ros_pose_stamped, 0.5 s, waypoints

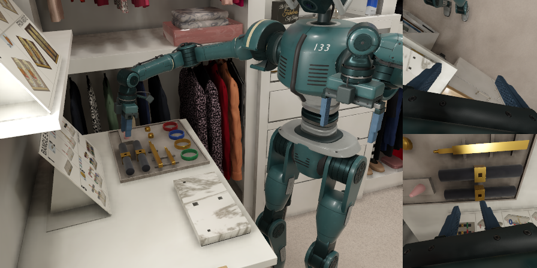R 508 -491 126, 15 -6 -99, 19 98 -3, 40. L 308 267 335, 0 0 -100, 0 100 0, 110. Base. Camera 1034 617 710, -56 -69 -46, -77 64 -4
right_pose: {position: {x: 0.5076, y: -0.4915, z: 0.1258}, orientation: {x: 0.096, y: 0.992, z: -0.025, w: 0.080}}
right_gripper: {position: 0.0405}
left_pose: {position: {x: 0.3082, y: 0.2667, z: 0.3354}, orientation: {x: -0.001, y: 1.000, z: -0.001, w: 0.000}}
left_gripper: {position: 0.1100}
base: {forward: 0.0000, left: 0.0000, turn_left: 0.000}

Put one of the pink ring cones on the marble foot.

right_pose: {position: {x: 0.4439, y: -0.6249, z: 0.0882}, orientation: {x: 0.174, y: 0.973, z: -0.031, w: 0.149}}
left_pose: {position: {x: 0.3081, y: 0.2667, z: 0.3354}, orientation: {x: -0.001, y: 1.000, z: 0.000, w: 0.000}}
